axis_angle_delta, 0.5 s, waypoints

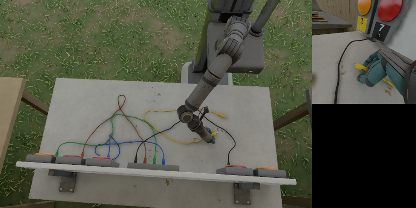R 547 -93 18, -20 50 -84, 92 38 1, 2, tips 14 28 89, 16 47 90, 6 36 59. Base. Camera 789 -312 1120, -33 -5 -94, -6 100 -4

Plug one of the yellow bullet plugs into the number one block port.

position: 1.1 -6.2 5.2; rotation: 0.15 -0.08 -0.99 33.2; gripper: 0.0; thumb: 0.1 0.7 -0.2; index: 0.1 -0.6 -0.2; middle: 0.0 0.0 -0.5
